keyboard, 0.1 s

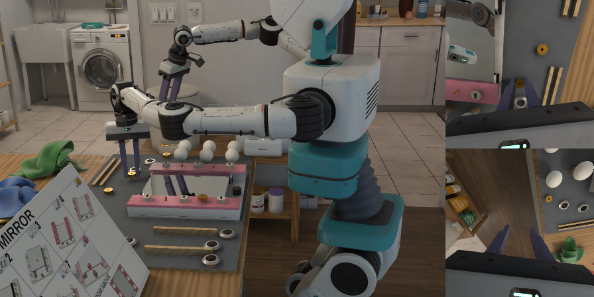R -212 478 1758, -28 95 16, -49 0 -87, 56. L -296 613 1443, 0 100 0, -99 0 -15, 24. Base. Camera 651, -1 35 94, 100 2 0

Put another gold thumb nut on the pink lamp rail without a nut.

L> d6 r18 w1 q1 x7
